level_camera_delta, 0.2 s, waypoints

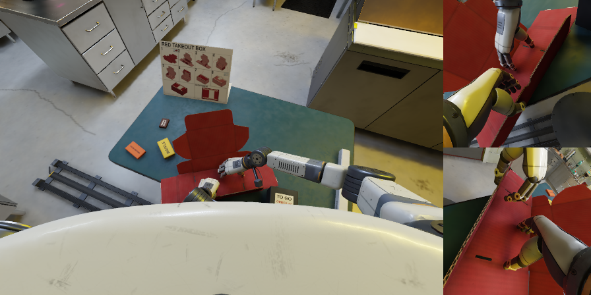R 51 796 268, -2 100 1, -100 -2 -1, 88, tips 15 -4 125, 21 99 126, 4 99 125, -12 99 122, -28 99 105. L -40 758 166, -4 99 -14, -29 -15 -95, 30, tips 16 -24 124, 21 -70 125, 4 -69 125, -12 -71 122, -28 -72 109. Base. Head 0 62. Camera 1562, 0 88 47, 100 0 0

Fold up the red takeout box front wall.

R505514497498500497485t500509501i500500500m501494502r500500500l500501500 L496510504495492502485t497495499i500500500l500500500 B500500500
